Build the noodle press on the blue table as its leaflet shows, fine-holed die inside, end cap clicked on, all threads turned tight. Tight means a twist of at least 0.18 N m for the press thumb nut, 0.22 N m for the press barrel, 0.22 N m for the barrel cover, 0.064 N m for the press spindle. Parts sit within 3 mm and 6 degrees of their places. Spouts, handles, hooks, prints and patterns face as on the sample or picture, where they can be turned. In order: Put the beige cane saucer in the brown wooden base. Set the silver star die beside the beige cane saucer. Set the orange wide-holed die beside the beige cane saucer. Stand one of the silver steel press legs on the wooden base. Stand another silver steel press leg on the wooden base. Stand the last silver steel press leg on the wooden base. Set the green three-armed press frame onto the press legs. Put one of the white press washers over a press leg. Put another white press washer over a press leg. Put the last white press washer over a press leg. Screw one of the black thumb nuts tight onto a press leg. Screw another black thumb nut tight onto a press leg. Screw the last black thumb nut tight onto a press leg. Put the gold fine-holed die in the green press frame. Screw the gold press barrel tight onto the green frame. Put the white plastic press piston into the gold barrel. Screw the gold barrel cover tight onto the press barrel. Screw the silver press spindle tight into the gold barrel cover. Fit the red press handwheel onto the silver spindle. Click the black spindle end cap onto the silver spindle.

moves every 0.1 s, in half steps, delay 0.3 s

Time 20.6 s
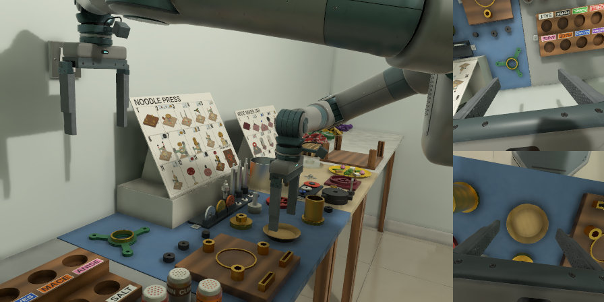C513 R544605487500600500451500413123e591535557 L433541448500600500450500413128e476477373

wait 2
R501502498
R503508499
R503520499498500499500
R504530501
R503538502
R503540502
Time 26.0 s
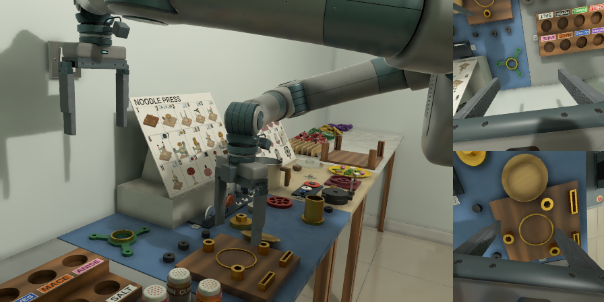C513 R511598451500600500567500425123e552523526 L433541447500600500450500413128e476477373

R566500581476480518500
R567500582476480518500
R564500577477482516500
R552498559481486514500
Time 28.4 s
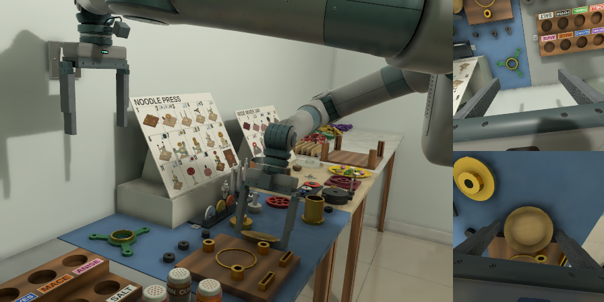C513 R527611471485596476585500447123e586532555 L433541448500600500450500413128e476477373

hold
hold
R503498499500500500495
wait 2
R503482502
R504466501500502500500
R502452494504510498500
R501448481509518494500
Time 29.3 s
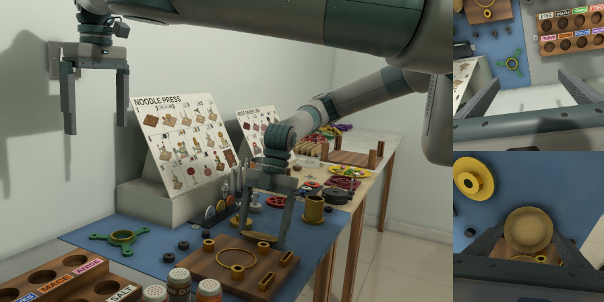C513 R527612471485596476585500447103e586532555 L433541448500600500450500413128e476477373

R498452467514528490500
R497458459517536485500
R495462453518540484500
R495464453518542484500
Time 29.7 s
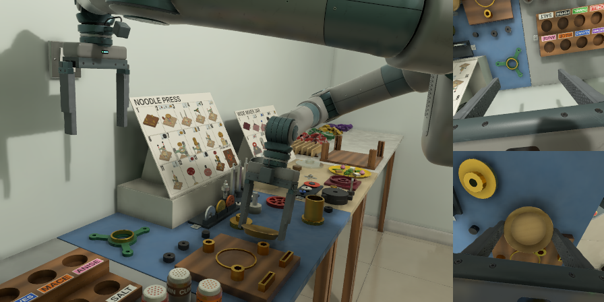C513 R527606471485596478582500443103e584530555 L433540448500600500450500413128e476477373

R497468452517542482500
R497472452517540482500
R497482454514536483500e432494429
R497490462510528485500
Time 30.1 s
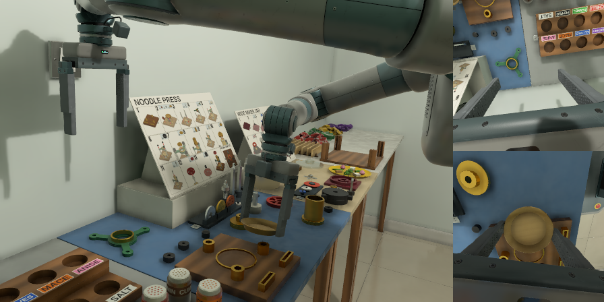C513 R526601465489599488572499430103e572529547 L433541448500600500450500413128e476477374

R499494473507518490500
hold
R503498495501504498500
R503498499
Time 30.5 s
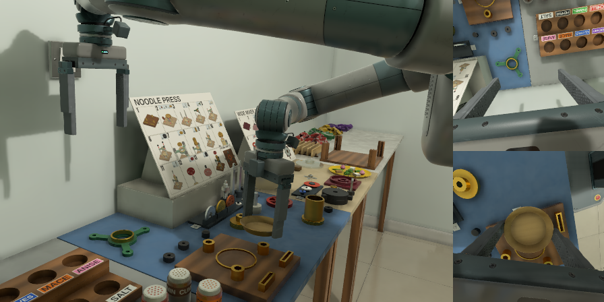C513 R526597458497600498555500417103e561528536 L433541448500600500450500413128e476477374

hold
hold
R496500495
R486504488
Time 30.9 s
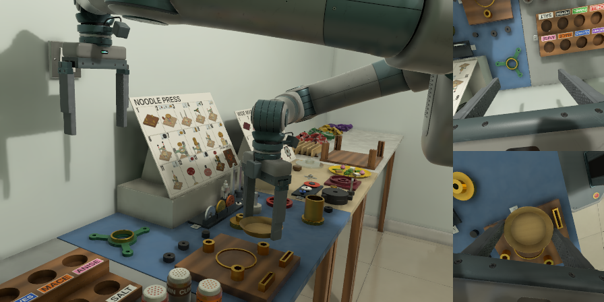C513 R525597455500600500550500413103e559528533 L433541448500600500450500413128e476477373

R472508474
R455512462
R443516452
R437518447
R445522453
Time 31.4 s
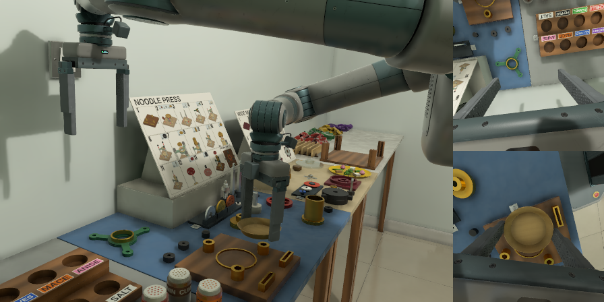C513 R524597454500600500550500413103e558528531 L433541448500600500450500413128e476477373

R458524462
R474530478
R488532489
R498532496
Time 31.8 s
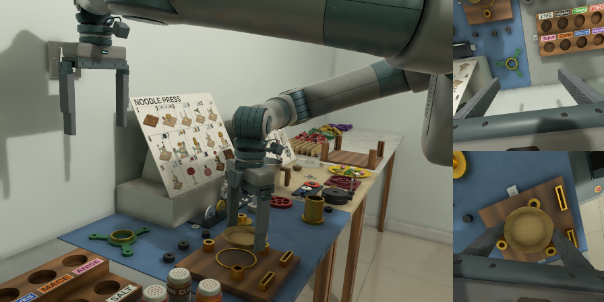C513 R516600447501600500550500413103e552530522 L433541447500600500450500413128e476477373

R503530499
R503524499
R502518501
hold
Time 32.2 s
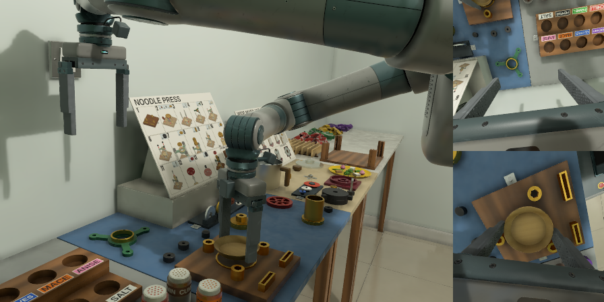C513 R511605444500600500550500413103e551532518 L433541447500600500450500413128e476477373

hold
hold
hold
hold
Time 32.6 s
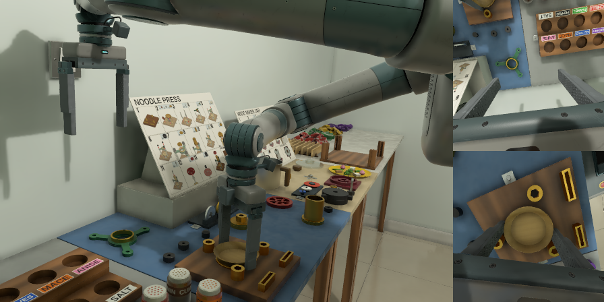C513 R511609443500600500550500413103e552534517 L433541447500600500450500413128e476477373

hold
hold
R503498502
hold
hold
R503498499500500500511
R503498499
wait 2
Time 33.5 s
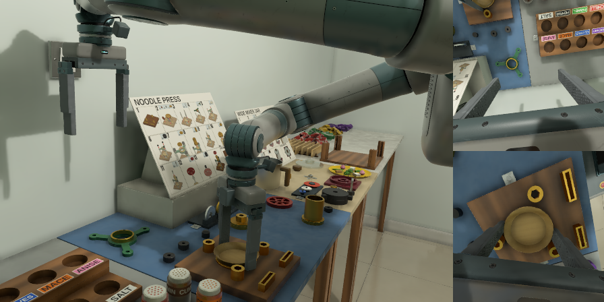C513 R511609444500600500550500413103e552534518 L433541447500600500450500413128e476477373

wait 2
R503484502
R502470504
R498452518500496500500
R491446538500490500460
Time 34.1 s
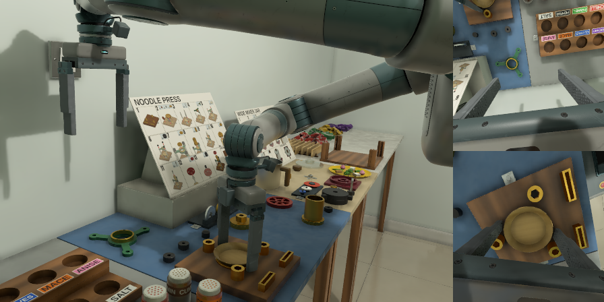C513 R511609444500600500550500413114e552534518 L433541447500600500450500413128e476477373

R482452570500482500460e507452553
R474464598500474500460
R467476623500470500460
R464482631500466500467
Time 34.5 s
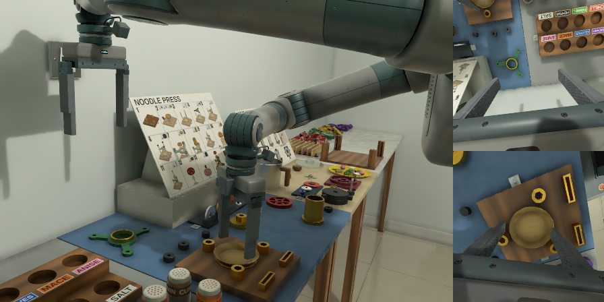C513 R510603447500600500552500415084e551531520 L433541447500600500450500413128e476477373

R464484635500466500500
R464484635500464500500
R462484634499466502500
R464484635499466502500
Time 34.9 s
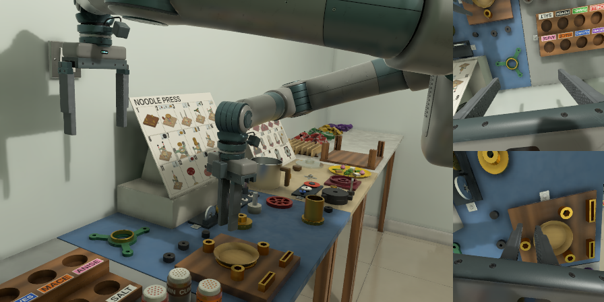C513 R505599464500600500565500424027e555524531 L433541448500600500450500413128e476478373

R464484631501466503500
R467484623502468501500
R474488598502474501500
R482490570500482500500
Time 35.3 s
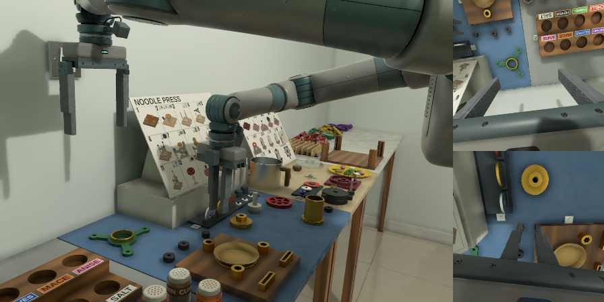C513 R499597485500600499578499437027e561519541 L433541448500600500450500413128e476478373

R489494541500490500500
hold
hold
hold
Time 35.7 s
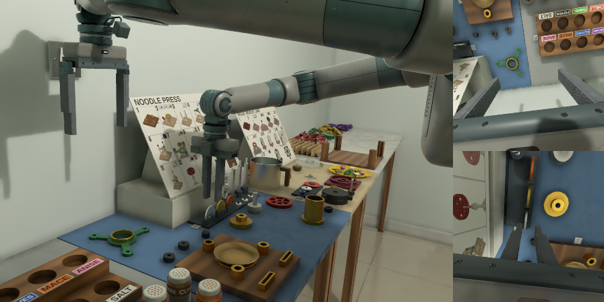C513 R495595500500600499586499449027e565516546 L433541448500600500450500413128e476478373

hold
R503504499
R503510499
R503524499e494508491
R501536498
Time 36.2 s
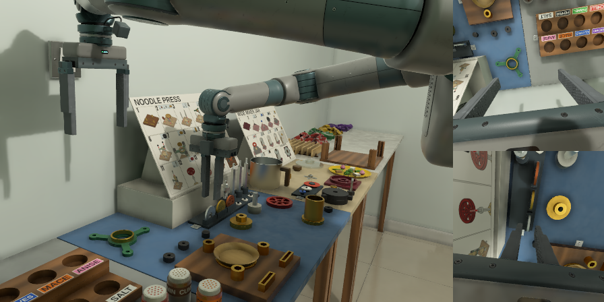C513 R494595502500600499586500450027e565515547 L433541448500600500450500413128e476478373

R501546498
R501548498
R501540498
R503530499
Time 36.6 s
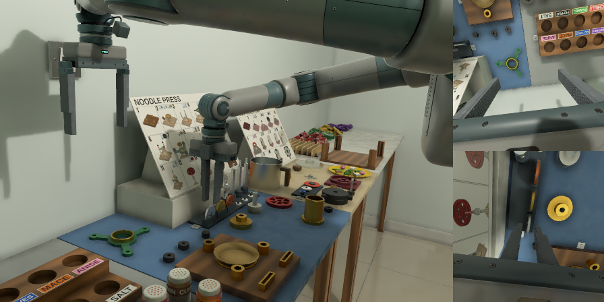C513 R494599502500600500586499450027e565516546 L433540448500600500450500413128e476477373

R501516498502498501500
hold
hold
R503498499500500500474
